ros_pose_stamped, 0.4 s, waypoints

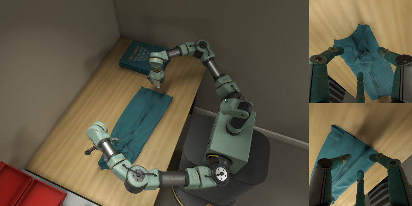R 523 -280 137, -1 0 -100, -100 1 1, 50, tips 0 -34 146, 28 17 147, -29 17 147. L 606 258 159, 0 0 -100, 100 0 0, 90, tips 0 53 146, 46 -26 146, -46 -27 147. Base. Camera 184 553 1297, 22 -50 -84, -93 -37 -3
right_pose: {position: {x: 0.5228, y: -0.2797, z: 0.1367}, orientation: {x: 0.704, y: -0.710, z: -0.002, w: 0.002}}
right_gripper: {position: 0.0501}
right_thumb: {thumb_x: 0.0000, thumb_y: -0.0336, thumb_z: 0.1463}
right_index: {index_x: 0.0282, index_y: 0.0165, index_z: 0.1466}
right_middle: {middle_x: -0.0285, middle_y: 0.0165, middle_z: 0.1466}
left_pose: {position: {x: 0.6062, y: 0.2581, z: 0.1592}, orientation: {x: -0.708, y: -0.707, z: 0.000, w: 0.001}}
left_gripper: {position: 0.0900}
left_thumb: {thumb_x: 0.0000, thumb_y: 0.0531, thumb_z: 0.1464}
left_index: {index_x: 0.0459, index_y: -0.0264, index_z: 0.1462}
left_middle: {middle_x: -0.0458, middle_y: -0.0267, middle_z: 0.1467}
base: {forward: 0.0000, left: 0.0000, turn_left: 0.000}

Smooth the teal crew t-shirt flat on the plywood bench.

right_pose: {position: {x: 0.5131, y: -0.2790, z: 0.1341}, orientation: {x: 0.704, y: -0.710, z: -0.002, w: 0.002}}
right_gripper: {position: 0.0568}
right_thumb: {thumb_x: 0.0000, thumb_y: -0.0366, thumb_z: 0.1463}
right_index: {index_x: 0.0312, index_y: 0.0185, index_z: 0.1466}
right_middle: {middle_x: -0.0315, middle_y: 0.0185, middle_z: 0.1467}
left_pose: {position: {x: 0.5932, y: 0.2606, z: 0.1542}, orientation: {x: -0.711, y: -0.704, z: -0.001, w: 0.002}}
left_gripper: {position: 0.0702}
left_thumb: {thumb_x: 0.0000, thumb_y: 0.0413, thumb_z: 0.1464}
left_index: {index_x: 0.0352, index_y: -0.0207, index_z: 0.1463}
left_middle: {middle_x: -0.0362, middle_y: -0.0209, middle_z: 0.1468}
base: {forward: -0.0002, left: 0.0000, turn_left: 0.000}
